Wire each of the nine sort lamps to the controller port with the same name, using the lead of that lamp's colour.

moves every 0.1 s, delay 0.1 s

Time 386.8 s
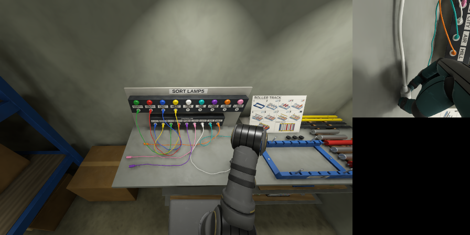C541 R601679345564571529458501591003t513529603i514551604m505537556e558570311 E500542

Rt500508498i500491498m500500498
Rm500501498
hold
Rt501510497i501490497
Ri502490497
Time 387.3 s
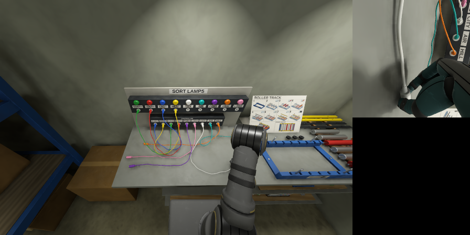C541 R601679345564571529458501591004t513528604i513551605m505538553e558570311 E500542

R500494501
R499484503
R497471512500499500500
R494459525500496500500
R491455536500494500500
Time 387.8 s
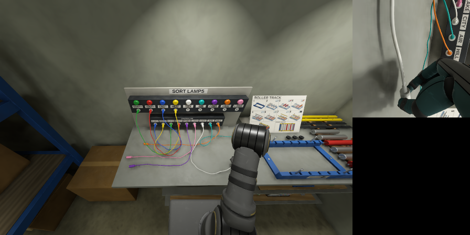C541 R601674347564571530458501591003t513529603i514551605m505538553e557566309 E500542

R489458541500492500500
R488463542500492500500
R487467543500491500500
R487469540500491500500
R486470535501490500500
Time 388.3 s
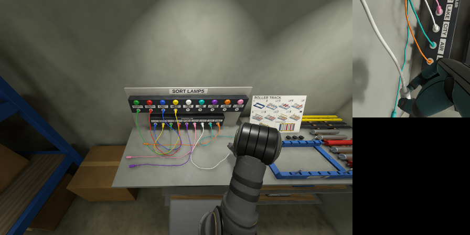C541 R596658363561571536448501585003t513529603i514551605m505538553e552557299 E500542

R485470529501490500500
R485470526501490500500
R481468528500488500500
R475463534500485500500
R467461538500482500500
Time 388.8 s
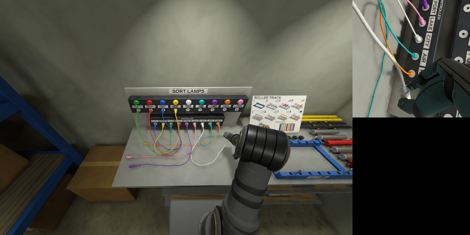C541 R588644377554571546434500575003t513529603i514551605m505538553e550553293 E500542

R461463538500480500500
R456468534500480500500
R452475528500479500500
R448480523500479500500
R446484521500479501500
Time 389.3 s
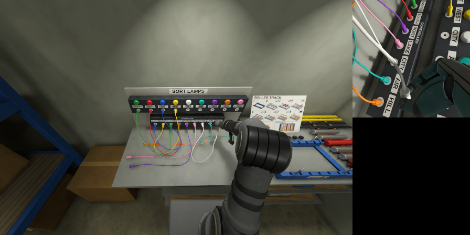C541 R572633390541570558418500557003t513529603i514551605m505538553e549552292 E500542

R445486520500479501500
R445487518500479500500
R445487515500480500500t503510497
R445487512500480500500
R445487510500480501500
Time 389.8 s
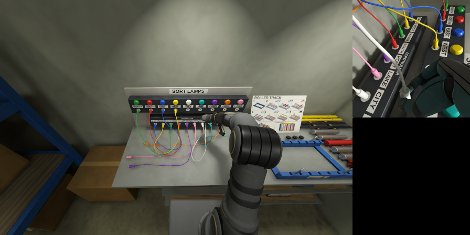C541 R550627397523571567405500532003t513529604i514551605m505538553e546553294 E500542

R446488509500479501500
R449490507500481500500
R456492505500483500500
R465496510500486500500
R475500521500490501500
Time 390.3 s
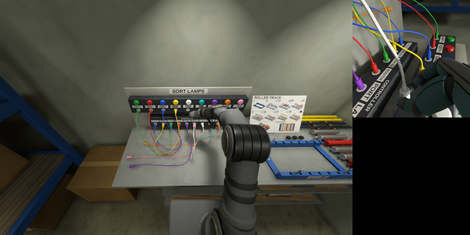C541 R529623400505571571400500506003t514529604i514551605m505538553e543555297 E500542

R484504529500494501500t500510497
R491506529
R496506522t500512496i501487495
Rt500510497i501489496
hold
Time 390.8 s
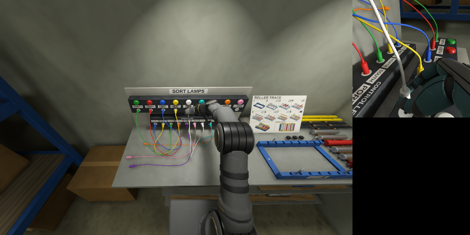C541 R523625410499571570400500499003t514529604i513551605m505538553e542561306 E500542

Ri502490497
R501499501
hold
hold
R501499501497498500500
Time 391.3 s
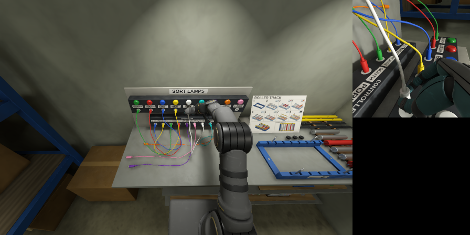C541 R523625411499571571400500499003t513529604i514551605m505538553e542563307 E500542

R502498502494497500500
R502498504
R502498506496499499500
R501499506
R501499506
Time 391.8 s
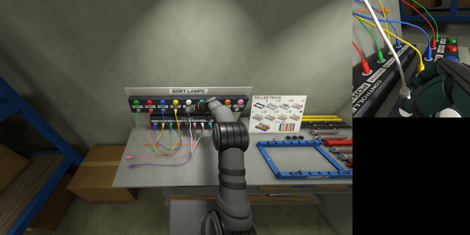C541 R523625412498575567400500497003t513529604i514551605m505538553e542565309 E500542

R501500505
R502500505
Rt501512496i502487495
Rt501515495i502484494
Rt501517493i502482492
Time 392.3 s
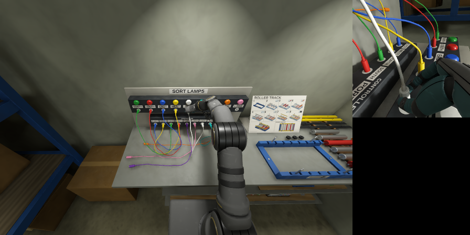C541 R524625413498575566400500496003t514529604i514551605m505538553e541566311 E500542

Rt501520492i503480491
Rt501522491i504478490
Rt502523490i505477489
hold
R501500502
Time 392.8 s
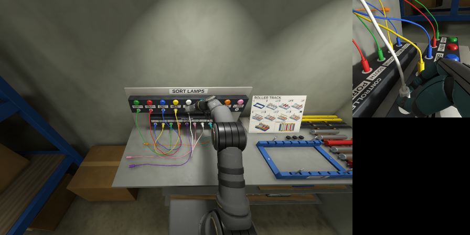C541 R524624414498575566400500496002t514529604i513551605m505538553e541566311 E500542

Rt503529485i506472484
R501500503500502500500t503530484i507470483
R501500504t503531483i507469482
R502500506
R503500508501501500500
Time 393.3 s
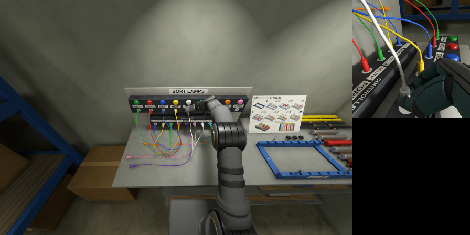C541 R524624414499575566400500497002t514530603i513550605m505538553e541566311 E500542

R504500510
hold
R504500509
hold
hold
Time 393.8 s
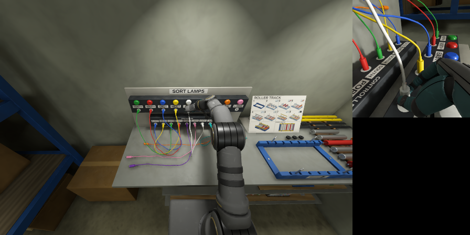C541 R524624415498575566400500497001t516530603i513551605m505538553e541567313 E500542

hold
Rt501530484
hold
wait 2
R503500503t500528486i506471484
Rt499513495i502486495
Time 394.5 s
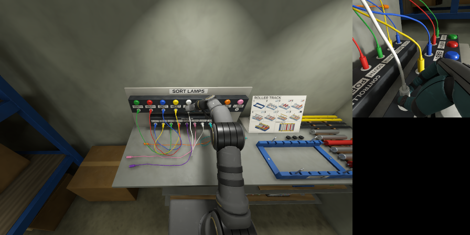C541 R524624416498575566400500497001t515530603i513551605m505538553e542568313 E500542

R502500502t501500500i500500501
R501500501t500499500i500501500
Rt500498500i500501500
Rt499498500i500501499
Rt500496500i500502500
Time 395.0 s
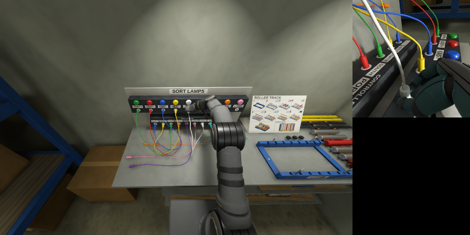C541 R524625415499575567400500498005t515528604i513554605m505538553e541567312 E500542

Rt499492501i500507500m500499504
Ri500507500m500500505
Rt499495500i500504500m500500506
Rt499497500i499500500m500500505
R500498499i500499500m500499504
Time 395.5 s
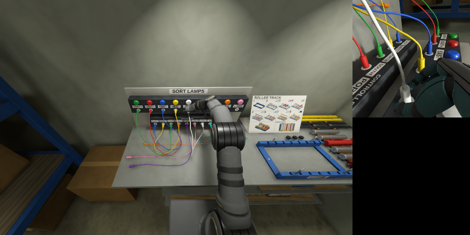C541 R524625415499575567400500498016t514520604i513561605m505537558e541567312 E500542

R501493493t499499500m500499503
R501486486m500500502
R501479478
R499475473499500500500
R495476470497502502500
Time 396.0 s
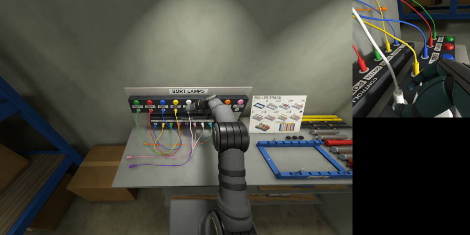C541 R524620411499574567400500498017t513519604i513560605m505536562e541564309 E500542

R489481469494504504500
R481490470490507507500
R473498472487509510500
R467504474485511512500
R463507475484512513500
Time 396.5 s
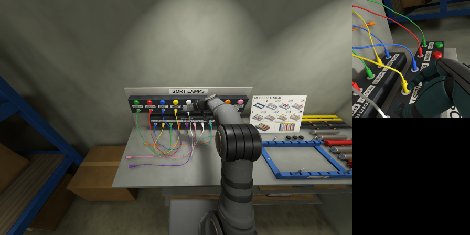C541 R517615399498581559400493507017t513519604i513560605m505537562e539556298 E500542

R462509476483512514500
R462510477483513514500
R462510478483513514500
R462510478483513514500
R462511478483513514500
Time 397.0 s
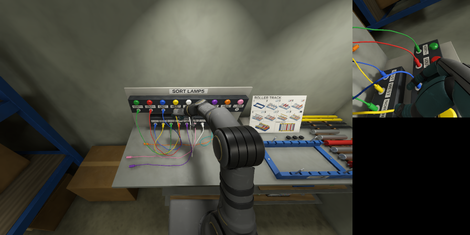C541 R502619389490591540406478527017t513519604i513560605m505537562e536553293 E500542

R462511477483513514500
R463512476483513514500
R463513476483513514500
R464516474483512514500
R466519474483513514500
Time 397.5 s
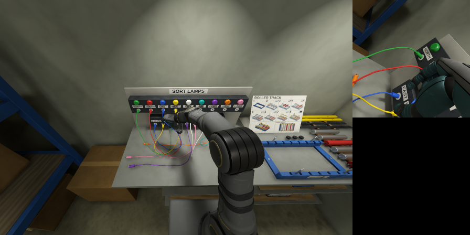C541 R485625378476595519420470551017t513519604i513560605m505537562e533552290 E500542

R467523472483513514500
R469526471483513514500
R470529470483513514500
R471531469483513514500
R472533469483513514500
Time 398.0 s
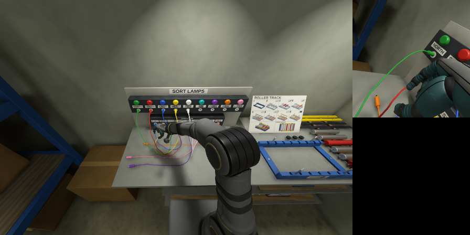C541 R472634367461592504435470570017t513519604i513560605m505537562e532552290 E500542

R472534468483513514500
R473535469483513514500
R473536469483513514500
R475537470483513514500
R476539472483513514500
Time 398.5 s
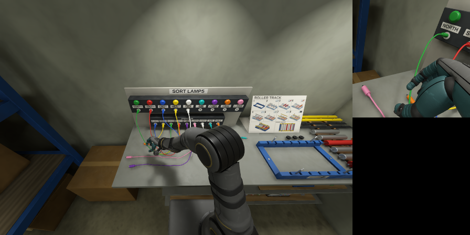C541 R460648354444582491454478586017t513519604i513560605m505537562e527555294 E500542

R477540474483513514500
R477540477483513514500
R477539479483513514500
R479537481485512513500
R483530485488510510500
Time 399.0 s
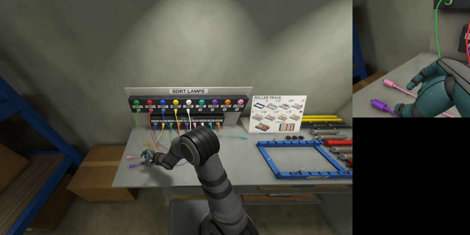C541 R450663344427567485473492596017t513519604i513560605m505537562e518564302 E500542

R489522489491508507500e484519509
R494512493e489511503
hold
R500501499499501501500
R500500500
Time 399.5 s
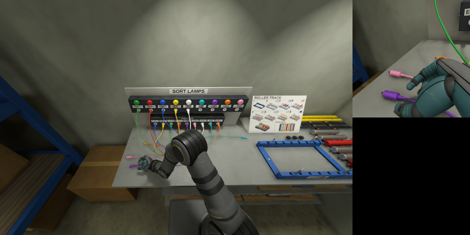C541 R446670340421560485482500598017t513519604i513560605m505537562e512571306 E500542

hold
hold
R493503503
R484508506
R474513508500500501500
R470515510
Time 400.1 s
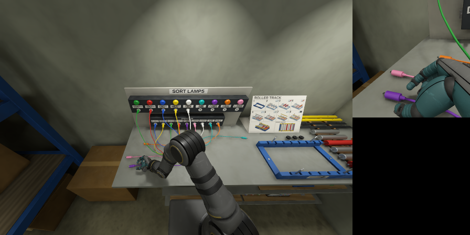C541 R442672341421559485482501598017t513519604i513560605m505537562e511573306 E500542

R472516509
R478516507
R486514504
R493512502
hold
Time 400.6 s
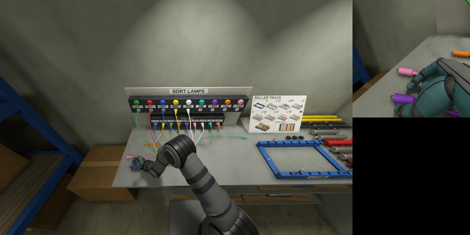C541 R433678344420559485482500598017t513519604i513560605m505537562e505582309 E500542

R500504500
hold
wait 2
Rt499504500i499496500
hold
Rt499504500i500495500
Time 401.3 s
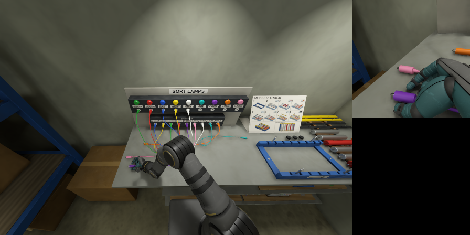C541 R432679344420558486482500598014t513521604i513559605m505537562e504583309 E500542

R501501500500500500500t499504500i500494500
Ri500494500
Rt499504500i500494500
Rt499504500i500494500
Rt499504500i500493500
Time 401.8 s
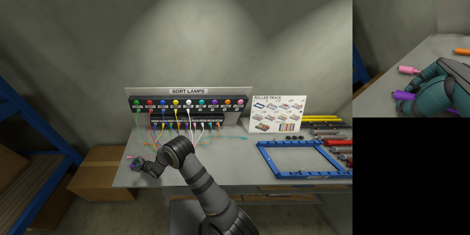C541 R432679344420558486482500598007t514525605i513553606m505537562e504583309 E500542

hold
Rt500506498i501492497
R501501499t501513496i503486494m500500497
Rt501518493i503482491
Ri503483492
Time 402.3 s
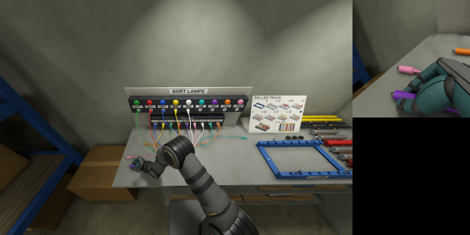C541 R432679344420558486482500598003t514527604i513549605m505537560e504583309 E500542

Rt500518493i503482493m500500497
hold
Rm500500497
hold
Rt502517494m500500497
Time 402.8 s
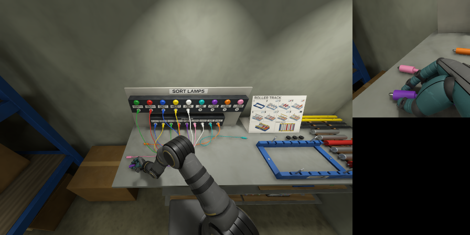C541 R432679344420558486482500598002t514528604i518549606m505537557e504583309 E500542

hold
hold
Ri498481491m500501498
hold
R501494501
R502483501t504517494i495481491
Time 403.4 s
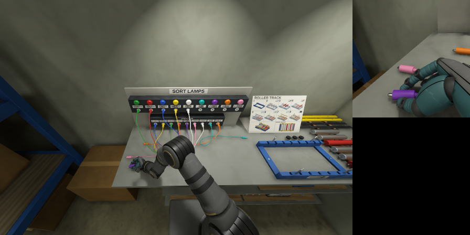C541 R432679344420558486482500598002t514528604i522548606m505538553e504583309 E500542

R505469502500502500500
R509456503500504500500t503511496i495488495
R515448509500508500500t502508498i499491497
R523443518500512500500e520456473
R527446524500515500500
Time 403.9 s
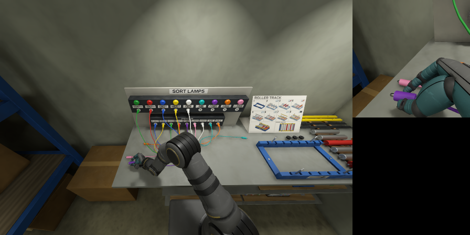C541 R434668345420559489486500599004t512527604i514549606m505538553e509573305 E500542

R526453525500514501500
R524461523500513500500t502511497i501489496
R522467522500512500500t502509498i501491497
R521469522500511500500t501509498
R521471521500511500500
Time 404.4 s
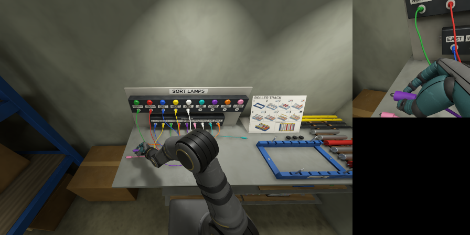C541 R444650354419559504505500600005t512526605i514549606m505538553e516561296 E500542

R521471521500511500500
R522472521500511500500
R522473522500511500500
R524476524500511500500
R525478526500511500500
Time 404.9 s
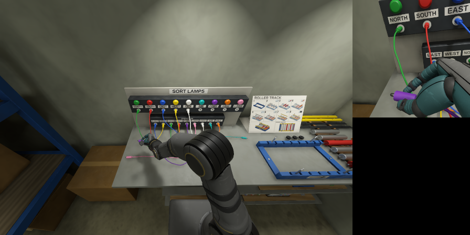C541 R452638363421559516520500598005t512526605i514549606m505538553e521555290 E500542

R526479527500511500500
R532480530500513500500
R542479533500517500500
R548481534500518500500
R546485530500516500500
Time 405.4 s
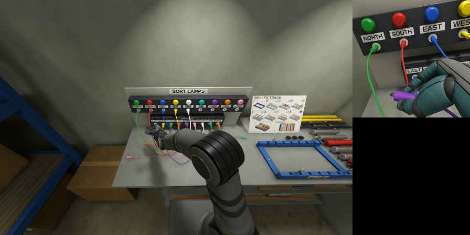C541 R466629376425559531538500592005t512526605i514549606m505538553e524552287 E500542

R540489526500514500500
R536493523501512500500
R534494522501512500500
R535495520500511500500
R535494519500511500500
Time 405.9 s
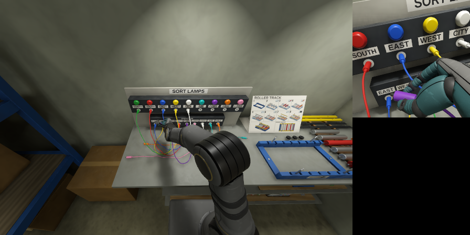C541 R480625386432558543553500585005t512526605i514549606m505538553e525552286 E500542

R534494518500511500500
R540493520500513500500
R549492522500517500500
R559491522500520500500
R564490518500521500500e495501499
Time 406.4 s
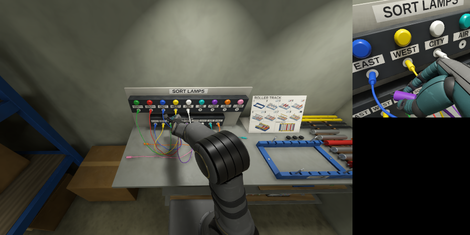C541 R497623395441559556569500572005t512526605i514549606m505538553e525552287 E500542

R566491513500522500500e495501498
R567492507500522500500e497500497
R567495503500522500500t502510497i501490497
R567497500500522500500i501491497
R567500500500523500500t501509497
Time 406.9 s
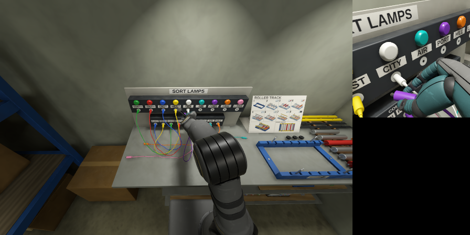C541 R521620400458558569586500551005t512526605i514549606m505538553e524552286 E500542

R567502500500523500500
R568503500500523500500
R567504500500522500500
R563505501500521500500
R556506502500519500500
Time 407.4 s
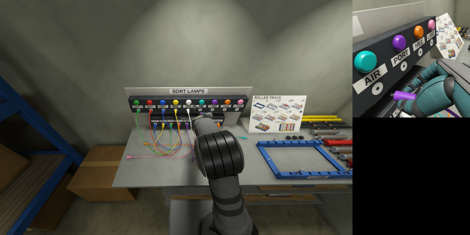C541 R551620400483558580598500520005t512526604i514549606m505538553e525554291 E500542

R546507509500515500500
R534508520500511499500
R521509527500507499500
R511509529
R505507523
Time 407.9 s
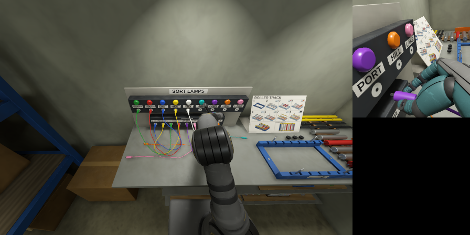C541 R566623405498558581600500503004t512526604i514549606m505538553e524559299 E500542

hold
R501502506
hold
hold
hold
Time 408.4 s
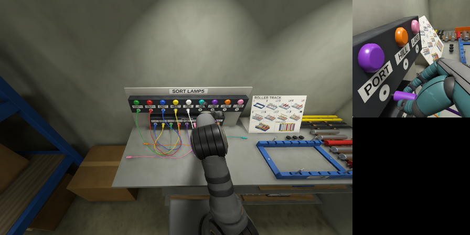C541 R567625411499558581600500502004t512526604i514549606m505538553e525563304 E500542

R501499503
R501499506
R501500508
R501500508
R500500507500501501500
R500499506
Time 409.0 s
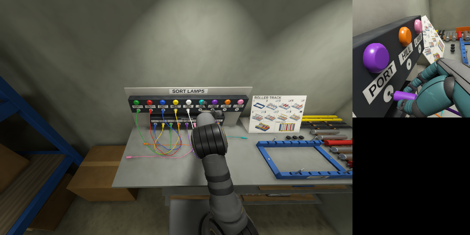C541 R568625413499558581600500502004t512526604i514549606m505538553e525564305 E500542

R500499505500502500500
R499499505500503500500
hold
Rt501510497i501490496
Rt502511497i502488496
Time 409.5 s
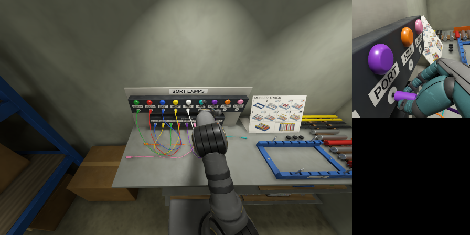C541 R567625415501558581600500498004t512527604i514549606m505538553e526565307 E500542

Rt502513496i502486495
Rt502515496i502484494
Rt502516495i502482493
Rt503518494i504481492
R500501501501499500500t504527488i506472485m500500501
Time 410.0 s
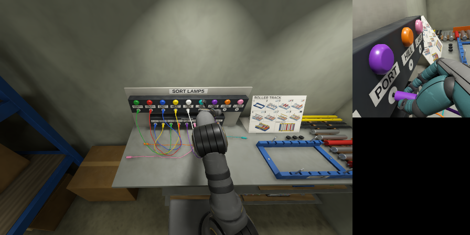C541 R567625415501558581600500498004t511527604i513549606m505538553e526565307 E500542

R501501502503497500500t506535481i508465477e491503500
R500501503504498500500
R498500505503502500500t506535480i508464476
R496500508502505500500m500500499
R495500509500507500500
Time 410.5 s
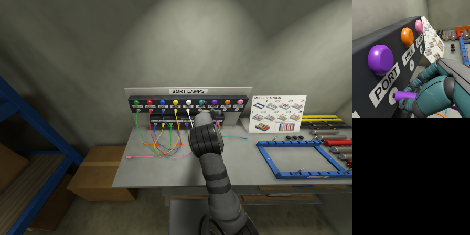C541 R567625415502556583600500498002t510529604i513549606m505538553e524566307 E500542

R495500509500506500500
hold
hold
hold
Rt511533482i508464476
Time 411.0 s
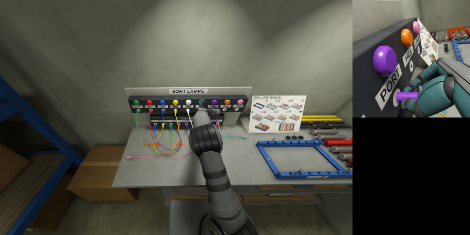C541 R567624417508555583600500491001t507530603i514549606m505538553e524568310 E500542

hold
R496502505500500501500
R495502505501504501500
R493503506503508500500
R493502507503508500500
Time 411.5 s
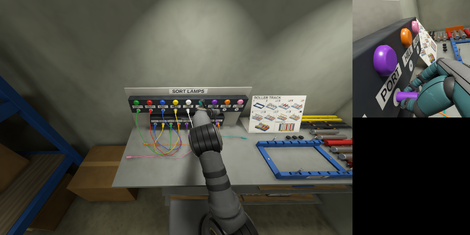C541 R567625417510555583599500488001t508530603i513549606m505538553e524568310 E500542

R493502508502506500500
hold
hold
Rt512533482
hold
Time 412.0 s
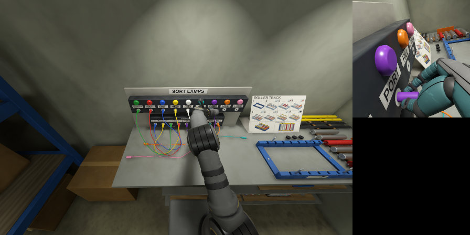C541 R566625418516553583598500481001t508530603i513550606m505538553e523571312 E500542

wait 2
Rt512531484i508465478
R496502506t506516494i503481492
R497502504t500499500i500499500
R499501503i499500500
R500500501t500497500i499500499
